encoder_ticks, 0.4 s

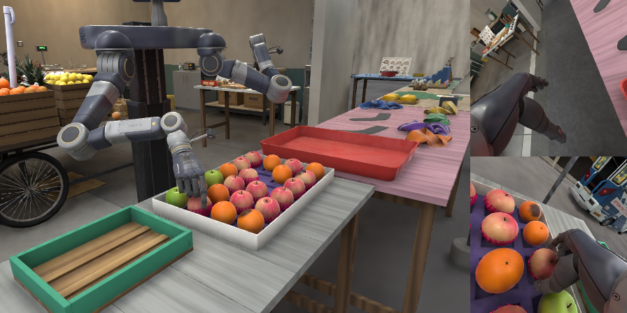R joints 54 47 -91 100 5 -73 69, 546 -208 853, 19 -1 -98, 92 -34 18, 49, tips 15 2 124, 16 90 125, 6 43 75, -10 40 66, -21 39 60. L joints 42 72 55 118 -69 -97 -25, 43 578 1069, 0 0 -100, 50 -87 1, 96, tips 15 12 123, 21 -106 124, 4 -106 125, -13 -107 122, -28 -104 102. Torso joints 573. Base. Camera 1243 -681 1257, -72 62 -31, 66 75 -1
2666,2579,1014,3191,2105,1214,2832,49,15,2,124,16,90,125,6,43,75,-10,40,66,-21,39,60,2524,2862,2673,3390,1266,946,1759,96,15,12,123,21,-106,124,4,-106,125,-13,-107,122,-28,-104,102,573,0,0,2048

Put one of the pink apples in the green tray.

2667,2577,1012,3189,2104,1216,2832,27,15,13,124,15,76,125,6,43,74,-10,40,66,-21,39,59,2524,2862,2673,3390,1266,946,1758,96,15,12,123,21,-106,124,4,-106,125,-13,-107,122,-28,-104,102,573,0,0,2048
